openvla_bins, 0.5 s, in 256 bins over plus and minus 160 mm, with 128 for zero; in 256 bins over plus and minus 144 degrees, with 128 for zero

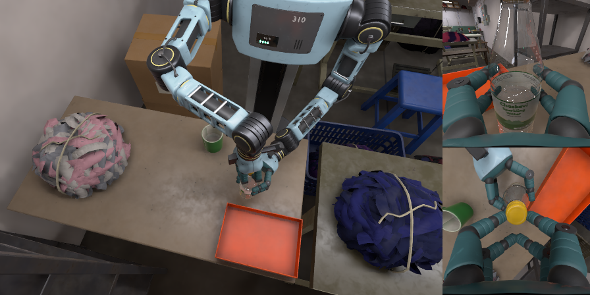R 72 67 741, 2 44 90, 25 86 -44, 24, tips 19 -19 130, 19 20 131, -19 5 126, -19 -5 126. L 86 122 841, -68 67 -31, -74 -60 32, 47, tips 19 32 130, 19 -32 131, -19 -32 131, -19 32 131. Camera 914, -2 -44 -90

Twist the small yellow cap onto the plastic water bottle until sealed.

128 125 131 128 132 138 21 128 125 130 128 132 131 128 131 130 128 125 130 128 128 128 128 128 128 74 128 128 128 128 128 128 128 128 128 128 128 128
